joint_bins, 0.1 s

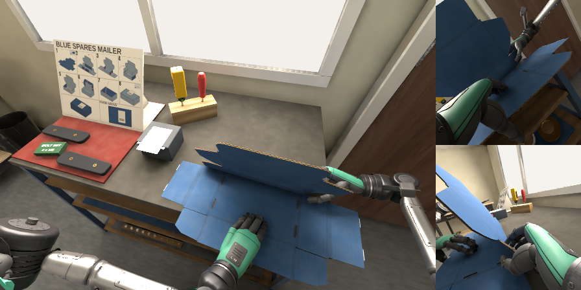R joints 18 26 0 70 102 -90 -42, 432 -196 801, -40 75 -52, 73 61 31, 27, tips 16 29 123, 21 70 125, 4 73 125, -13 72 122, -28 70 109. L joints 38 35 -103 120 -44 -68 91, 296 -50 746, 42 -22 -88, -78 40 -48, 96, tips 15 12 123, 21 -106 124, 4 -106 125, -12 -107 122, -28 -103 103. Torso joints 254. Base. Head 8 41. Camera 131 12 1306, 67 10 -74, 14 -99 -2

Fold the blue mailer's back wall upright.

138 130 120 123 122 121 127 60 128 128 128 128 128 128 128 127 128 128 128 128 128 128 128 128 128 128 128 128 128 128 234 128 128 128 128 128 128 128 128 128 128 128 128 128 128 128 128 128 128 128 128 128
